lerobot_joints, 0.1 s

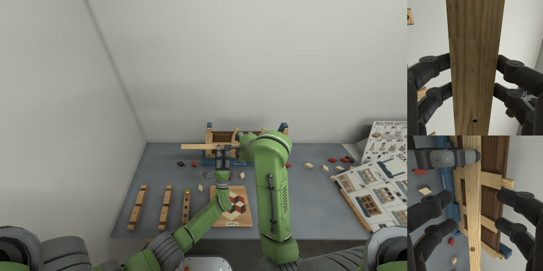R joints -9 -47 92 94 35 -121 47, 495 -159 382, 67 0 -74, 74 0 67, 46, tips 18 -31 146, 18 31 147, -18 31 146, -18 -31 147. L joints -46 -4 35 44 -121 -85 -23, 537 -86 326, 74 0 67, -67 0 74, 37, tips 18 25 146, 18 -27 146, -18 -27 146, -18 25 146. Torso joints 840. Base. Head 0 45. Camera 114 -1 830, 71 0 -71, 0 -100 0
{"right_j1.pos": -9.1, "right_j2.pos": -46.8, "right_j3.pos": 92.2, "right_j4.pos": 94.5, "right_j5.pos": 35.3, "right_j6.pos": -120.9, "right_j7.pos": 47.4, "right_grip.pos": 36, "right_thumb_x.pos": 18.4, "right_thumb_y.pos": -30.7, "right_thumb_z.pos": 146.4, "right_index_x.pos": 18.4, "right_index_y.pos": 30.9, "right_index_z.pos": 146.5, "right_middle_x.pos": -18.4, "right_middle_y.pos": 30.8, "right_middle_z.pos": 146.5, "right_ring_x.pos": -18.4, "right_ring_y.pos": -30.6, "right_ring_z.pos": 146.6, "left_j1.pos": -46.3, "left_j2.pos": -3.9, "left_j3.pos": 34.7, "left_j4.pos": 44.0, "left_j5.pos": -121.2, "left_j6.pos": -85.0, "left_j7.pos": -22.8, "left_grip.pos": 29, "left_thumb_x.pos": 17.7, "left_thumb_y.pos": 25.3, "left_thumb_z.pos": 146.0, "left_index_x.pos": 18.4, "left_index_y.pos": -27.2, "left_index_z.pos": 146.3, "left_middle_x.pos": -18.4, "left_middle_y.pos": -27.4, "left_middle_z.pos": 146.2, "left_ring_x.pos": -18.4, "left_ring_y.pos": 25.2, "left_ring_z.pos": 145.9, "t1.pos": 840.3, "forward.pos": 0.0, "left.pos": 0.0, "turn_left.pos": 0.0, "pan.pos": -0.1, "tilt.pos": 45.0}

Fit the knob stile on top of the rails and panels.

{"right_j1.pos": -8.9, "right_j2.pos": -43.3, "right_j3.pos": 88.4, "right_j4.pos": 94.1, "right_j5.pos": 35.0, "right_j6.pos": -120.0, "right_j7.pos": 46.8, "right_grip.pos": 36, "right_thumb_x.pos": 18.4, "right_thumb_y.pos": -30.8, "right_thumb_z.pos": 146.3, "right_index_x.pos": 18.4, "right_index_y.pos": 31.0, "right_index_z.pos": 146.5, "right_middle_x.pos": -18.4, "right_middle_y.pos": 30.9, "right_middle_z.pos": 146.4, "right_ring_x.pos": -18.4, "right_ring_y.pos": -30.7, "right_ring_z.pos": 146.6, "left_j1.pos": -46.3, "left_j2.pos": -4.5, "left_j3.pos": 36.5, "left_j4.pos": 42.7, "left_j5.pos": -121.0, "left_j6.pos": -85.2, "left_j7.pos": -22.5, "left_grip.pos": 17, "left_thumb_x.pos": 17.9, "left_thumb_y.pos": -1.8, "left_thumb_z.pos": 134.9, "left_index_x.pos": 19.4, "left_index_y.pos": 11.7, "left_index_z.pos": 128.3, "left_middle_x.pos": -17.4, "left_middle_y.pos": 11.8, "left_middle_z.pos": 128.2, "left_ring_x.pos": -17.4, "left_ring_y.pos": -11.5, "left_ring_z.pos": 129.0, "t1.pos": 838.6, "forward.pos": 0.0, "left.pos": 0.0, "turn_left.pos": 0.0, "pan.pos": 0.0, "tilt.pos": 45.0}
